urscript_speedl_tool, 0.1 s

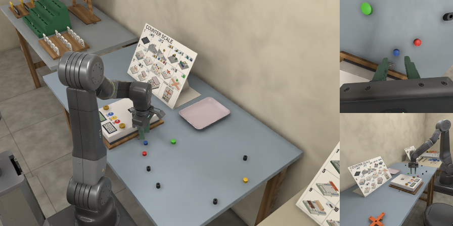R -121 984 1007, -1 100 0, -41 0 -91, 35. Base. Camera 1050, -1 65 76, 100 1 0

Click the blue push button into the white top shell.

speedl(in_tool([0.007, 0.007, 0.012, 0.00, 0.00, 0.00]), a=5)
rq_move(174)
set_base([0.000, 0.000, 0.00])
